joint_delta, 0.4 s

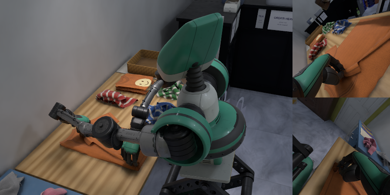R joints 73 35 -90 128 59 -55 7, 290 67 30, 0 -1 -100, 6 100 -1, 0, tips 15 51 119, 24 58 125, 4 56 124, -13 52 122, -28 54 109. L joints 84 -2 -66 23 99 -86 -94, 592 -10 36, 0 0 -100, 42 91 0, 0, tips 14 -47 121, 21 -58 126, 4 -57 126, -12 -50 122, -28 -52 109. Torso joints 211. Base. Camera -108 918 978, 31 -78 -55, -94 -35 -3

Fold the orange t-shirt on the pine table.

R495500496496494504498500t504519489i496481492m501493497r500500500l501500500 L506458500421495498453500t505476487i499522490m501511495r500500500l500500500 B500500500
